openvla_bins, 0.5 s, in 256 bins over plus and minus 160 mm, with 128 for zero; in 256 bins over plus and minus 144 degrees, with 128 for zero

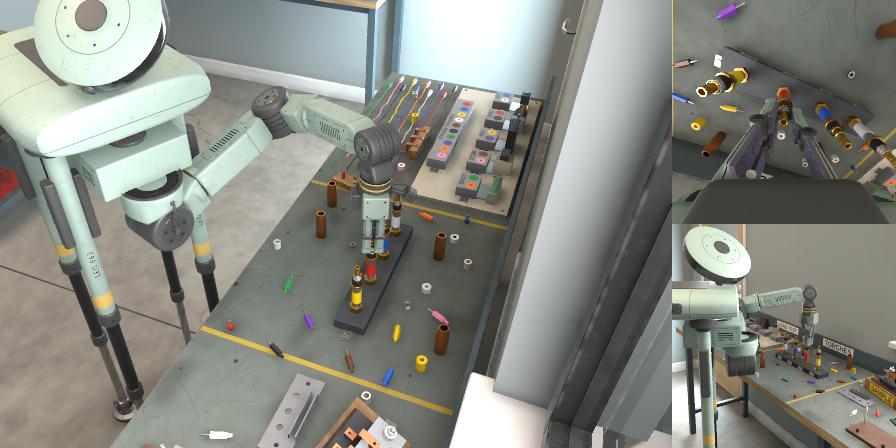R 78 37 1290, 0 77 64, -2 -64 77, 17. Base. Camera 1854, 0 -77 -64

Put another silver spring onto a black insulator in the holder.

128 132 132 128 128 128 24 128 128 128
